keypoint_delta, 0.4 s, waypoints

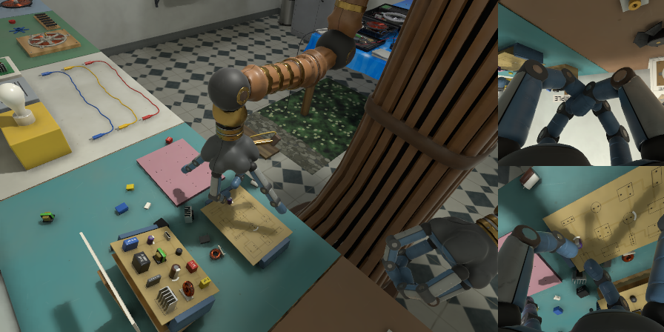R -12 570 478, 3 100 -8, -48 -5 -88, 20, tips 0 -19 163, 141 0 162, 0 20 163, -143 0 160. L 294 518 230, -75 64 -17, 60 54 -59, 0, tips 0 -3 136, 8 6 153, -2 -5 153, -6 8 153. Base. Camera 652, 4 70 71, 100 -6 0

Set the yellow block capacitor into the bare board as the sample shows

R500500500507500515492499486t500487509i505500496m500514508r498500498 L500500500500500500500500500t500512526i500493376m503496373r495491372 B500500500
